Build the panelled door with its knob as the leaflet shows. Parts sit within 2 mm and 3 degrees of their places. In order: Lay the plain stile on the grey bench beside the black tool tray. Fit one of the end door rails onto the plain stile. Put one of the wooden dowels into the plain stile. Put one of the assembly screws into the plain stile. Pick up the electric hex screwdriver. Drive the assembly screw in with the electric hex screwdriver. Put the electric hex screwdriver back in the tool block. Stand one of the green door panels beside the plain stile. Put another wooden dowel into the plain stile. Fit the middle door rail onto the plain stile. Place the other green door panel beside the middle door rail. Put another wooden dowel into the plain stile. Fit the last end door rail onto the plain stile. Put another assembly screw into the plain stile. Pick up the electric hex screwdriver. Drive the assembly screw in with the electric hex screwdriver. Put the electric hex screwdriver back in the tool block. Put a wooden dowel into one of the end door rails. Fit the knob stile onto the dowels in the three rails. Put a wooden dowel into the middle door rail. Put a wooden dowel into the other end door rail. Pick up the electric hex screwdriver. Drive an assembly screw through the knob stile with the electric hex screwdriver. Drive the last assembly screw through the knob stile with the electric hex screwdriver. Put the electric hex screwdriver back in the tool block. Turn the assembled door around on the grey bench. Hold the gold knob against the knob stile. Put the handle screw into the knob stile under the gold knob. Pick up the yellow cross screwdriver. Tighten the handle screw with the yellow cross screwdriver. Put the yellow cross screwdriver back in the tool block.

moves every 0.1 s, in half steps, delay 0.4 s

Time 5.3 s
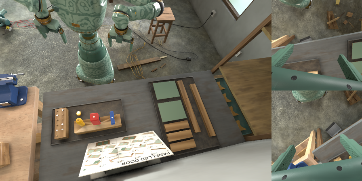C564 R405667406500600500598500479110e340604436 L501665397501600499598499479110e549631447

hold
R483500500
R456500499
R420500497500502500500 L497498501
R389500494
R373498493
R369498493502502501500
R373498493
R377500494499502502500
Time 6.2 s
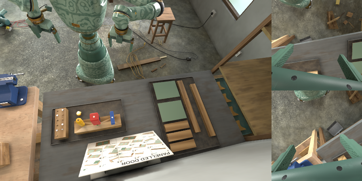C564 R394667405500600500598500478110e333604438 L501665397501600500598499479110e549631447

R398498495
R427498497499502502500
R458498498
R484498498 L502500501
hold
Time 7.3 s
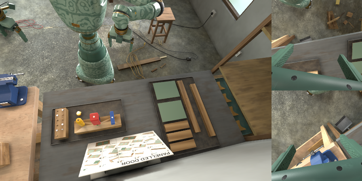C564 R353667403500600500597500476110e306604456 L500665397501600500598499479110e549631447

B518512495
B521515494
B524517493
B526518493
R500500500 B527519493
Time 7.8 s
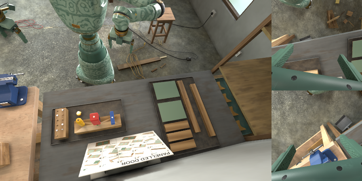C564 R354666400500600500597500475110e307604454 L501665393501600499598499478110e550631443

B528520492
B528520492
B527519493
B525517493
B523516493
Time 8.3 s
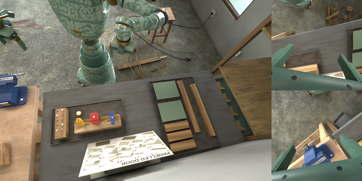C564 R357667387500600500596500473110e312604442 L504665377501600500597499476110e554631425

B520514494
B516511496
B512508497
B508506498
hold
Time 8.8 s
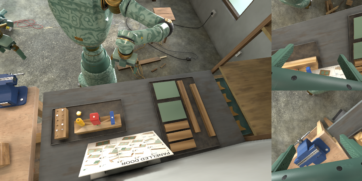C564 R360667373500600500596500470110e317604430 L507665359501600500596499473110e558631406

B502506497
B503516492
B506528486
B509538482
B511546478
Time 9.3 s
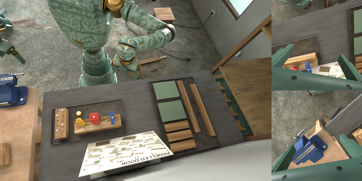C564 R362667367500600500595500469110e318604424 L508665351501600500596499472110e560631398

B513552474
B514556472
B514558471
B513557471
B513553473
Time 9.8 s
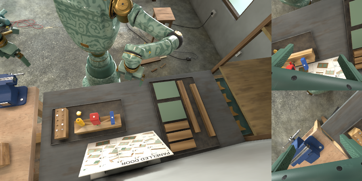C564 R370667364500600500593500464110e330604423 L516665340501600499594499467110e570631384

B511547477
B509540481
B507530486
B505519491
hold
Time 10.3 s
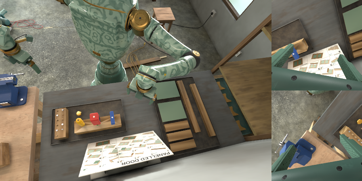C564 R387666355500600500589500455110e352604419 L529665317500600500590499457110e587631355

hold
hold
hold
hold
hold
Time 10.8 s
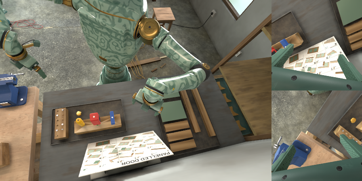C564 R394667350500600500587501451110e362604415 L534665305500600500588499453110e594631341

hold
R499500502500502500500 L501496503
R504502499500514500500 L517492506495494496500
R508504496500530500500 L538484514490486492500
R512508496498548499500 L563472525485478488500
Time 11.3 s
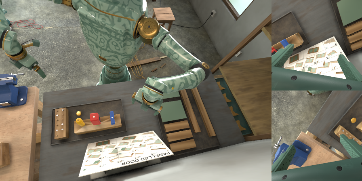C564 R393667351500600500587500451110e362604415 L534665306501600499588499453110e594631342

R517510493499560497500 L586464533482474485460
R520512492499566497500 L603466539484472486460
R520512490501566498460 L613472541488474487473
R520514490500566500460 L617482542491478488500
R520514490498568499460 L619490543496484492500e534472625
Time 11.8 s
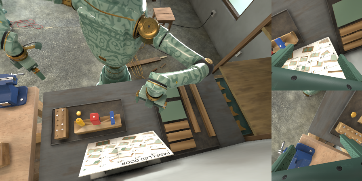C564 R394668350500600500575500434110e362605414 L541662309506600493592492462110e599627348

R520514490499568497462 L617500542501488496500e524494617
R523512489501568498500 L617510542503492497500e515508607
R524514487501568498500 L616522539507494498500e509518594
R524514485500568500500 L614532537511496500500e503526575
R524516487500568500500 L611540534512496502500e500532559
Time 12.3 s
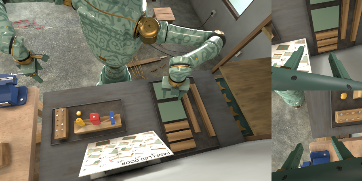C564 R400672347501600499518499402055e364610409 L573656320519597486596479484062e612614384

R526514488500568500500 L609548528514498503500e500536542
R526516488501568498500 L606556525513498505500e499540532
R526516486501568498500 L602564524513498505500e499542515
R526518486501568498500 L597572520511496504500e499548504
R526516486500566500500 L593578514511494506500e499550491
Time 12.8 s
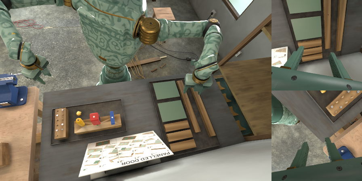C564 R406675344501600499463500407042e366614405 L600662329519598493597480487062e613620401

R524516487500568500500 L588584508508492507500
R524516485500568500500 L583588504504490506500
R526518488501568498500e510514489 L577594500502486505500e496552471
R526520488503568499500e518524481 L570600493498482506500e494552464
R524520487502568501500 L562602486494478506500e492550457
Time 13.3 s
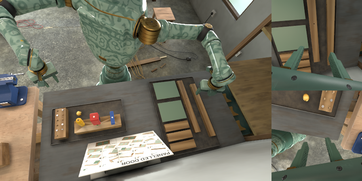C564 R413680341502600499416501446042e370619399 L627680336513599505599488489062e613632405

R524520487502568501500 L555600484489474507500e488552455
R521520488500568500500 L542582483490476505500
R521522488500568500500 L531564486490480503500
R521522488500566500500 L521540488492486499500
R519522488500568500500 L514522490494492500500
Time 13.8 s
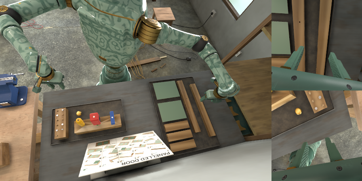C564 R419685337501600500400501505042e374625394 L646706336504600507600496503062e612645397

R519522490500568500500 L506508494498496499500
R516522491500568500500
R515524493500568500500
R513526492500568500500
R512526491500566500500
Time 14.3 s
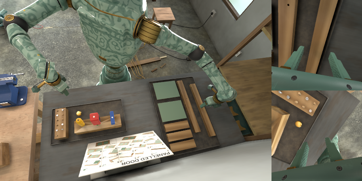C564 R425691333501600500422501562042e379632390 L653721333500600500598500519062e609652389

R511526493500566500500
R508522494500558500500
R506518496500548500500
R503514497500534500500
R503508499500520500500
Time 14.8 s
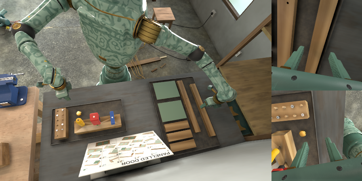C564 R429697331500600500473500596042e384640388 L653722332500600500598500520062e609652388

R500502500500508500500
R500500500
hold
hold
L501512498498500499485
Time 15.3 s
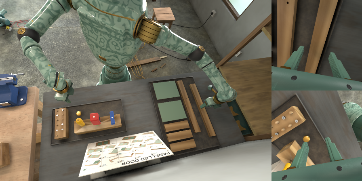C564 R430702330500600500511500599042e386645387 L653722332500600500598500520062e609652388

L501526496
L501534496500502500500
L501534496
L501532498
L500528500
